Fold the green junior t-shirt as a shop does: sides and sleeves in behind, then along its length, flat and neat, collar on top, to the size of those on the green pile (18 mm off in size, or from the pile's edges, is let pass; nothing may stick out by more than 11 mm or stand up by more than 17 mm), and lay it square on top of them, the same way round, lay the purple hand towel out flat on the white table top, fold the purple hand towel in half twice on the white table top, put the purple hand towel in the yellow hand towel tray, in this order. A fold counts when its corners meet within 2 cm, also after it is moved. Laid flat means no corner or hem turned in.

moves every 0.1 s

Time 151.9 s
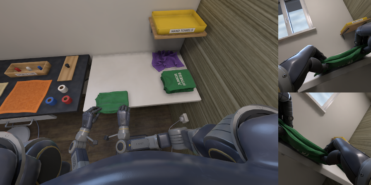C559 R472660316497557582494418556002t515536626i522553626m502552628r487548622l472549610e549629265 L433660312534551579506582444002t515465625i521447626m501447626r487453621l473451609e459621210 E494560

R500486503491500499500 L500486503491500499500
R501485504491500499500 L500485504491500499500
R501484505491500500500 L500484504491500499500
R500483505491500499500 L500484505490500499500
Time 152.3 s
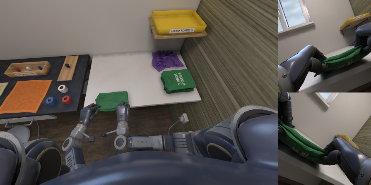C559 R472654318498568573493427568002t515535626i522553626m502552628r487548622l472549610e553629260 L433654314535562570507573432002t515465625i521447626m501447626r487453621l473451609e458618205 E494560

R500483506491500499500 L500483506490500499500
R500482506490500499500 L500482506490500499500
R500482507489500499500 L500482506489500499500e483496492
R500482508489500499500 L499482506489500499500
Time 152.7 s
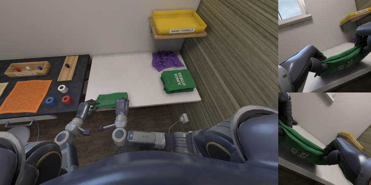C559 R472647320499579561492439579002t515535626i522553626m502552628r487548622l472549610e553629260 L433647316537572559508561421002t515465625i521448626m501448626r487453621l473451609e453617201 E494560

R499482507489500499500 L500481507489500499500
R500481508488500499500 L500481509488499499500
R500481509487500499500 L500481509488499498500
R501481509487500499500 L501480509487500498500
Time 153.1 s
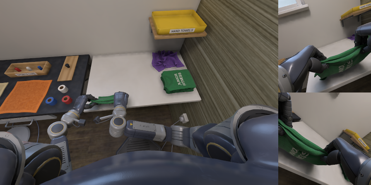C559 R471639324500589546491455589002t515535626i522553626m502552628r487548622l472549610e550628267 L433639320538581545509546412002t515465625i521448626m501448626r487453621l473451609e446618203 E494560

R501481509487500498500 L501481509487500499500
R501481509488500498500 L501481509487499499500
R501480508488500499500 L501480508488499498500
R504478507489500499500 L504479507488500499500
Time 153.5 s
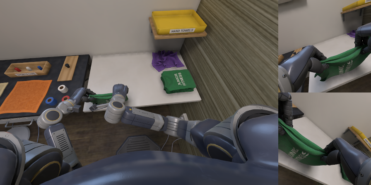C559 R472631327503596528490472596002t515535626i522553626m502552627r487548622l472549610e544625277 L433631323539587530510528405002t515465625i521448626m501448626r487453621l473451609e446626218 E494560

R507477507489500499500 L507477506489500499500
R512475507489499499500 L512475505489499499500
R517474507490499499500 L517475505489499499500
R521476507491499499500 L521476505490499499500
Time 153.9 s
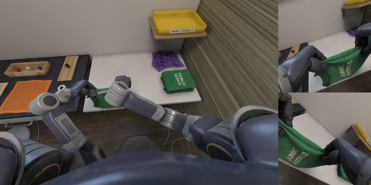C559 R477620330504599513489488599002t515535626i522553626m502551627r487548622l472549610e539621285 L438620325541590516512512401002t515465625i521448626m501448626r487453621l473451609e451630242 E494560

R523479507492498499500 L523479504491499499500
R523485506494498499500 L523485503494498499500
R520490505496499499500 L520490502496499499500
R511495501 L512495500498500500500
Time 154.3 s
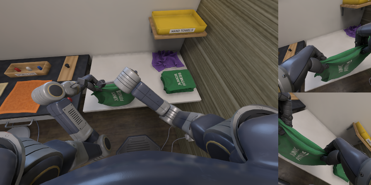C560 R486614332505600505486496599002t515535626i522553626m502551627r487548622l472549610e540620289 L447614327541591509514504401002t515465625i521448626m501448626r487453621l473451609e454628254 E494560

R503498499499500500500
R500500499
hold
hold
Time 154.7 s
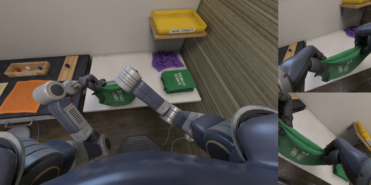C559 R486614332505600504486497599002t515535626i522553626m502551627r487548622l472549610e540619289 L448614327541591509514504401002t515465625i521448626m501448626r487453621l473451609e455628254 E494560

hold
hold
hold
hold
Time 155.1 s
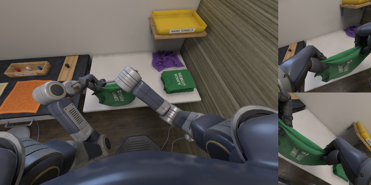C559 R486614332505600504486497599002t515535626i522553626m502551627r487548622l472549610e540619289 L447615327541591509514504401002t515465625i521448626m501448626r487453621l473451609e455628254 E494560

hold
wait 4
R501497499e502497503 L500497499
R501490499e502490503 L500490499e504490504
R501482499e501483501 L501482499e503482503
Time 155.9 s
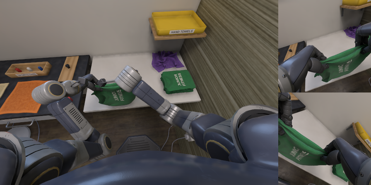C560 R486614332505600504486497599002t515535626i522553626m502551627r487548622l472549610e541620290 L447614327541591509514504401002t515465625i521448626m501448626r487453621l473451609e455629255 E494560

R500479499e500479500 L502478499e501479501
R500481499e501480499 L501480498e500480499
R501486499e501486499 L500487498e500486499
Re501495500 L500495499e500494500
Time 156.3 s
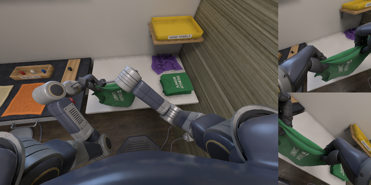C559 R486614332505600504486497599002t515535626i522553626m502551627r487548622l472549610e541619290 L447615327541591509514504401002t515465625i521448626m501448626r487453621l473451609e455628254 E494560

hold
hold
R500499499
hold
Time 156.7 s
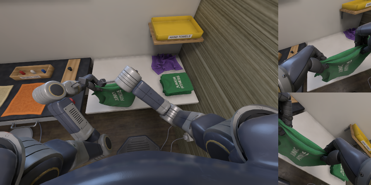C560 R486614332505600504486497599002t515535626i522553626m502551627r487548622l472549610e541619290 L447614327541591509514504401002t515465625i521448626m501448626r487453621l473451609e455628254 E494560

hold
hold
hold
R505499499 L505499499
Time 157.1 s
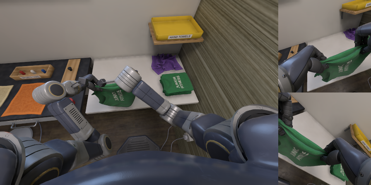C559 R486614332505600504486497599002t515535626i522553626m502551627r487548622l472549610e541619290 L448614327541591509514504401002t515465625i521448626m501448626r487453621l473451609e455628254 E494560

R509499499 L509499499499500500500
R511500500500499500500 L512499499
R513500501 L513499500500499500500
R514499502499499500500 L514499500
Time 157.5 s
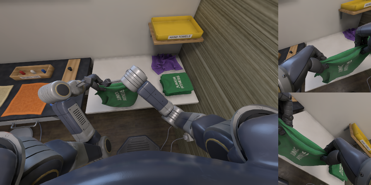C559 R491614333505600504485497599002t515535626i522553626m502551627r487548622l472549610e543620288 L453614327541591509515503401002t515465625i521448626m501448626r487453621l473451609e455628253 E494560

R515499502 L516499500499499499500
R516499502499499500500 L517500501
R518500502 L518500501499499500500
R519500502500498500500 L520499500499498500500
